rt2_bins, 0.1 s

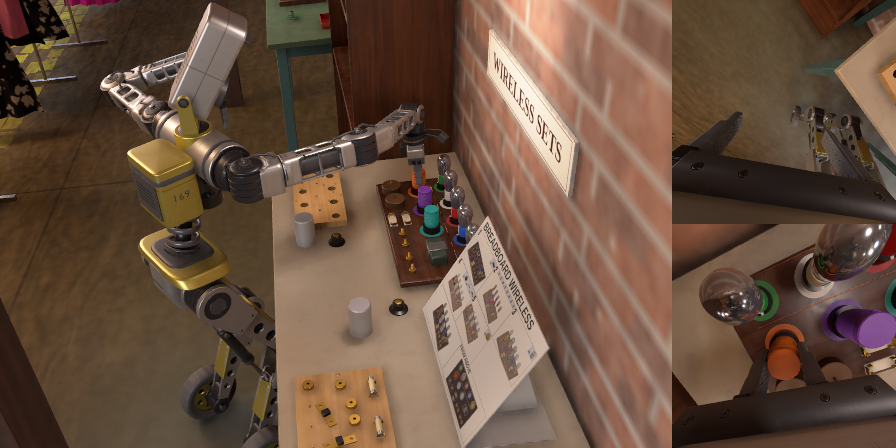R 621 -215 79, 6 -7 -100, -69 -73 1, 36. L 290 370 192, 0 0 -100, 0 -100 0, 110. Base. Camera -650 -1531 1216, 48 66 -58, 78 -63 -7

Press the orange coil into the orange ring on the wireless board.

0 128 128 125 128 128 128 192 128 128 128 128 128 128 0 128 128 128
